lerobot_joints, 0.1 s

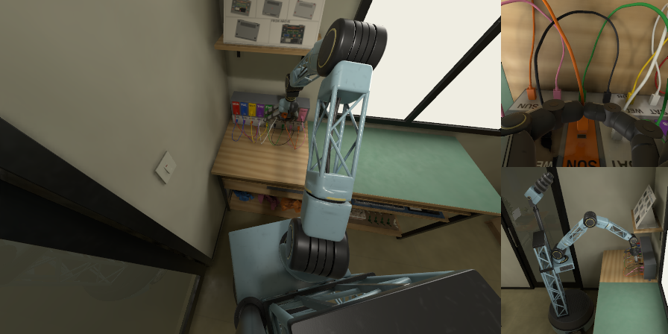R joints 23 44 10 88 -10 40 -78, 823 -210 910, 15 -3 -99, 35 94 2, 0, tips 0 -13 158, 30 126 156, 0 7 160, -30 126 156. Torso joints 484. Base. Camera 11 189 1625, 56 -12 -82, -21 -98 0
{"j1.pos": 22.6, "j2.pos": 44.0, "j3.pos": 10.3, "j4.pos": 88.0, "j5.pos": -10.1, "j6.pos": 40.0, "j7.pos": -78.0, "grip.pos": 0, "thumb_x.pos": 0.0, "thumb_y.pos": -13.0, "thumb_z.pos": 157.9, "index_x.pos": 30.3, "index_y.pos": 125.9, "index_z.pos": 155.9, "middle_x.pos": 0.0, "middle_y.pos": 7.5, "middle_z.pos": 160.4, "ring_x.pos": -30.3, "ring_y.pos": 126.2, "ring_z.pos": 155.5, "t1.pos": 484.2, "forward.pos": 0.0, "left.pos": 0.0, "turn_left.pos": 0.0}

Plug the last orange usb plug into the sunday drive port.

{"j1.pos": 24.1, "j2.pos": 44.9, "j3.pos": 11.8, "j4.pos": 86.0, "j5.pos": -8.8, "j6.pos": 41.6, "j7.pos": -79.6, "grip.pos": 0, "thumb_x.pos": 0.0, "thumb_y.pos": -7.0, "thumb_z.pos": 154.7, "index_x.pos": 30.3, "index_y.pos": 126.3, "index_z.pos": 155.8, "middle_x.pos": 0.0, "middle_y.pos": -2.6, "middle_z.pos": 154.1, "ring_x.pos": -30.3, "ring_y.pos": 126.0, "ring_z.pos": 156.0, "t1.pos": 484.1, "forward.pos": 0.0, "left.pos": 0.0, "turn_left.pos": 0.0}
